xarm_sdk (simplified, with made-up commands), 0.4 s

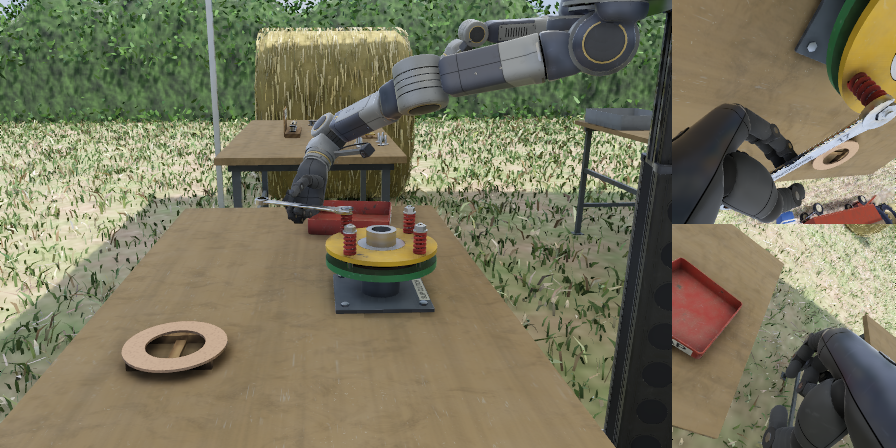R 432 -338 272, 0 0 -100, 98 18 0, 18, tips 17 24 107, 17 70 108, 6 44 74, -10 40 66, -21 39 59. L 607 257 146, 13 99 1, 0 0 100, 18, tips 15 -25 124, 23 -58 126, 7 -59 125, -10 -37 59, -21 -37 54. Base. Camera 225 1288 424, 27 -92 -28, -96 -28 -1
right.set_servo_cartesian([432.4, -338.3, 272.4, 179.9, -0.1, 100.5])
right.set_gripper_position(159)
right.move_thumb(16.7, 23.8, 106.8)
right.move_index(17.0, 69.9, 108.0)
right.move_middle(6.4, 43.6, 74.5)
right.move_ring(-10.0, 40.2, 65.9)
right.move_little(-21.3, 39.5, 59.3)
left.set_servo_cartesian([607.0, 256.7, 145.9, 89.7, 0.2, 172.6])
left.set_gripper_position(159)
left.move_thumb(15.5, -25.3, 124.4)
left.move_index(23.1, -57.5, 125.6)
left.move_middle(6.8, -59.0, 125.1)
left.move_ring(-9.8, -37.2, 59.0)
left.move_little(-21.2, -37.4, 54.5)
base.move(0.0, 0.0, 0.0)

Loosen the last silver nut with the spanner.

right.set_servo_cartesian([432.5, -338.7, 272.3, 179.9, -0.2, 100.5])
right.move_thumb(16.9, 23.7, 107.0)
right.move_index(17.0, 69.9, 107.9)
right.move_middle(6.4, 43.6, 74.6)
right.move_ring(-10.1, 40.1, 65.5)
right.move_little(-21.8, 39.5, 58.5)
left.set_servo_cartesian([607.4, 256.6, 146.7, 89.6, 0.3, 172.6])
left.set_gripper_position(136)
left.move_thumb(15.5, -24.9, 124.2)
left.move_index(22.1, -51.7, 122.6)
left.move_middle(6.8, -59.3, 125.5)
left.move_ring(-10.1, -36.7, 59.6)
left.move_little(-20.6, -37.1, 54.8)
base.move(-0.3, 0.0, 0.0)
